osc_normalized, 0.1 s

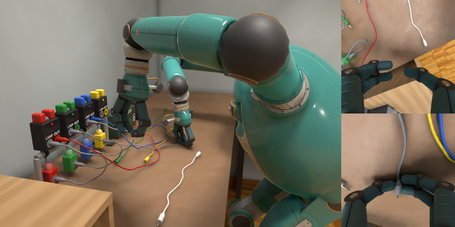R 335 -51 0, -12 -7 -99, 55 -83 -1, 9, tips 0 -13 129, 12 13 129, -12 12 131. L 448 329 181, 12 10 -99, -73 69 -2, 19, tips 0 19 130, 12 -18 131, -12 -18 131. Base. Camera 278 916 414, 11 -95 -29, -99 -12 0

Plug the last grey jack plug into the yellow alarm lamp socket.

[0.000, 0.000, 0.000, 0.000, 0.000, 0.000, 0.89, 0.000, -0.013, 0.001, 0.000, -0.009, 0.006, 0.000, 0.018, 0.001, 0.000, 0.000, 0.000, 0.000, 0.000, 0.000, 0.69, 0.000, 0.000, 0.000, 0.000, 0.000, 0.000, 0.000, 0.000, 0.000, 0.000, 0.000, 0.000]
